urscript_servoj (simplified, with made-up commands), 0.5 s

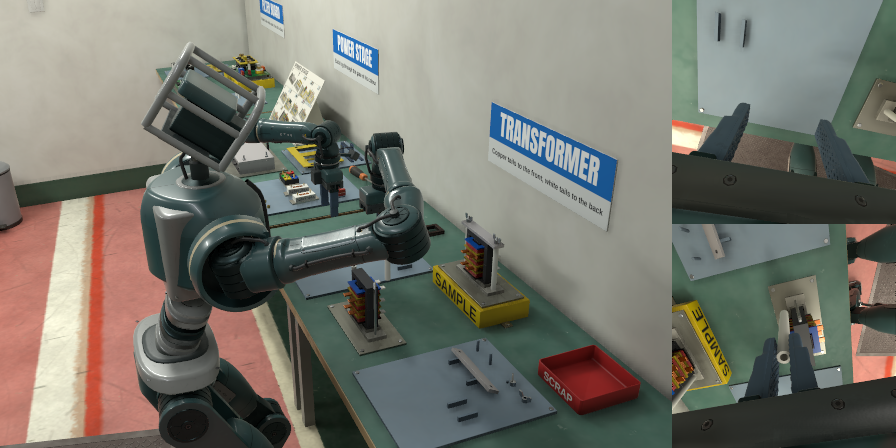R joints 107 31 -85 104 -73 100 -15, 407 -94 1084, 1 0 -100, -100 0 -1, 12. L joints 102 66 -95 114 -83 94 48, 406 296 997, 0 0 -100, 0 -100 0, 67. Torso joints 378. Base. Camera -149 -1358 1776, 29 85 -43, 94 -34 -4
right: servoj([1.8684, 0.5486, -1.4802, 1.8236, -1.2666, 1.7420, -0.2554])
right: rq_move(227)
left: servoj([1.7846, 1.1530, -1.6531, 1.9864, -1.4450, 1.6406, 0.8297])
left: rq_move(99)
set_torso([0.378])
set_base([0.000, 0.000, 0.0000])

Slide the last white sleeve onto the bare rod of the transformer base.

right: servoj([1.8721, 0.4998, -1.4698, 1.8739, -1.2444, 1.7203, -0.1552])
right: rq_move(255)
